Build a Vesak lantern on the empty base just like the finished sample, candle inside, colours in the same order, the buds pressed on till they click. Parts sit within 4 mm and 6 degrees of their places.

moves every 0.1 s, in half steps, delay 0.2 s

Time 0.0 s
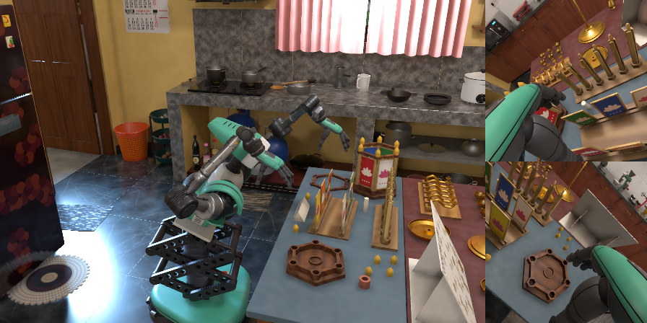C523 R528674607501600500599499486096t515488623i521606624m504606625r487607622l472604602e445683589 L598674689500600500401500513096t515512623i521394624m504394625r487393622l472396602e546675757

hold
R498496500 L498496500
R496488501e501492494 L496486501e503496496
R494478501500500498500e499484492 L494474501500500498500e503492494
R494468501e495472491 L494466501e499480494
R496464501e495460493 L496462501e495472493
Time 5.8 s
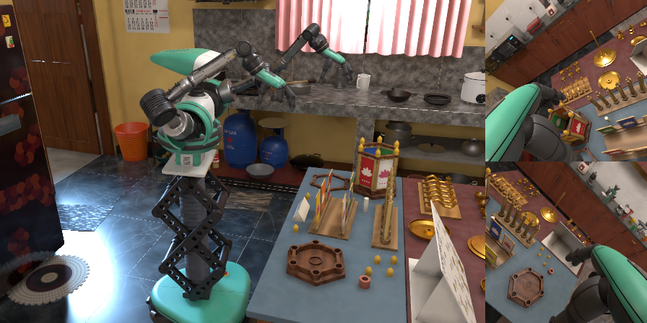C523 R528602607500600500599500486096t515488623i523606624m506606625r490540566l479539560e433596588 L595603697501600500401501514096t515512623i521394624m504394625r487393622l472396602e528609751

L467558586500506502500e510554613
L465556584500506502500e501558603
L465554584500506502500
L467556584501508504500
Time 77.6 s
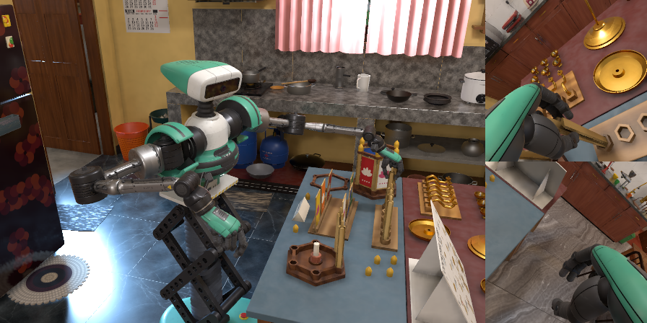C523 R490671499500600500595500468034t515522624i524571625m506571625r490540566l479539560e389637533 L665708687505600502403504523020t516471624i521435626m503437628r490459566l478461560e558656716

Lt500498501m501507498
Lt499497500m501506498
L500496500t499495500
L500480500t499493499
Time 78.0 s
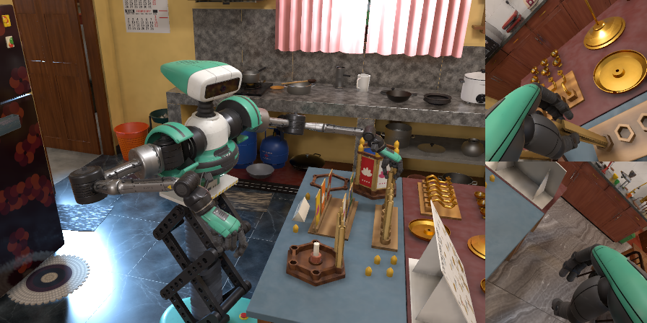C523 R490671499500600500595500468034t515522624i524571625m506571625r490540566l479539560e389637533 L665708687505600502403504523019t516472625i521435626m504441627r490459566l478461560e558656716

L500464500t499491498
L498458500502502500500t499492497
L498466500
L500480498
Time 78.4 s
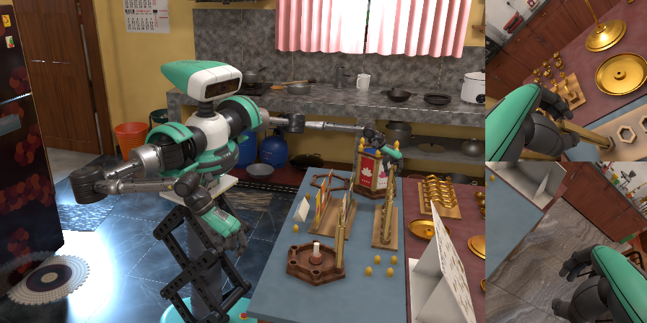C523 R490671499500600500595500468034t515522624i524571625m506571625r490540566l479539560e389637533 L665702687505600503403504523017t516470625i521435626m504440627r490459566l478461560e559654717

hold
L500500500
hold
L498496500
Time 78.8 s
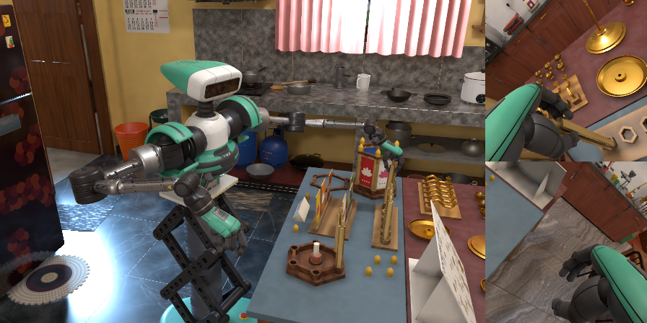C523 R490671499500600500595500468034t515522624i524571625m506571625r490540566l479539560e389637533 L665699687505600503403504524017t516470624i521435626m504440627r490459566l478461560e559654717

L498480500
L500460500
L497438495
L491422491500502500500
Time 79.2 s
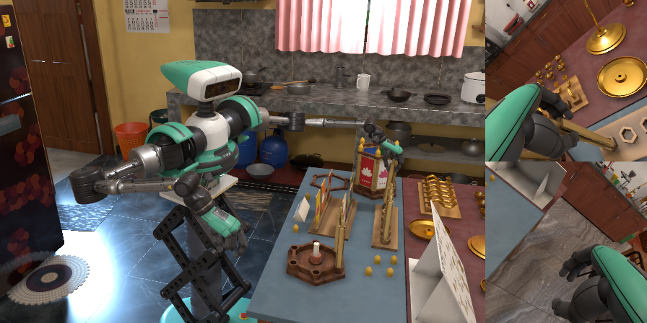C523 R490671499500600500595500468034t515522624i524571625m506571625r490540566l479539560e389637533 L665696687505600503403504524017t516470624i521435626m504440627r490459566l478461560e559652718

L481412479500504500500
L469408463500508500500e499474510
L455416449500510500500e494474515
L445430437500512500500
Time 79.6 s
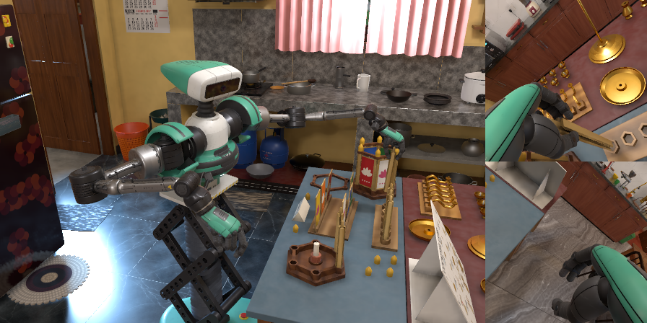C523 R490671499500600500595500468034t515522624i524571625m506571625r490540566l479539560e389637533 L661678682505600503404504527017t516470624i521435626m504440627r490459566l478461560e559648719

L436448428500516500500
L433460421498518500500
L429470419498518500500
L429474419500516500500
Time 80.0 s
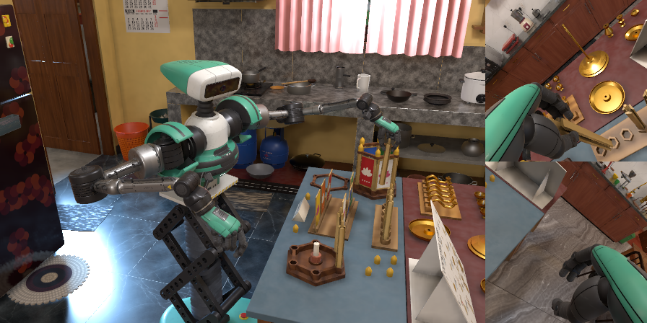C523 R490671499500600500595500468034t515522624i524571625m506571625r490540566l479539560e389637533 L648666667507600502407505537017t516470624i521435626m504440627r490459566l478461560e557645722

L427476418500516500500
L428476416498518500500
L429474417498518502500
L429474417500516502500
